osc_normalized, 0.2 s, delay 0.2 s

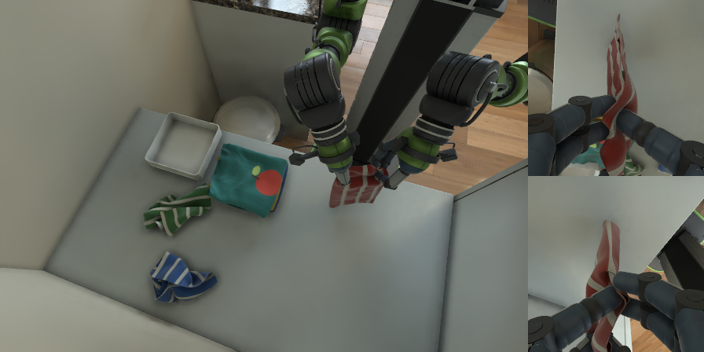R 431 -90 256, -14 22 -97, -76 -65 -4, 0, tips 0 -4 141, 12 6 144, -12 7 144. L 397 -6 249, 11 -24 -97, 96 29 4, 0, tips 0 8 142, 12 -8 144, -12 -9 144. Base. Camera 709 -109 831, -32 -20 -93, -43 90 -5

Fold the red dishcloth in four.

[0.032, 0.011, -0.085, -0.013, 0.020, -0.016, 1.00, 0.000, 0.000, 0.000, 0.000, 0.000, 0.000, 0.000, 0.000, 0.000, 0.042, 0.017, -0.080, -0.011, 0.032, 0.000, 1.00, 0.000, 0.000, 0.000, 0.000, 0.000, 0.000, 0.000, 0.000, 0.000, 0.000, 0.000, 0.000]
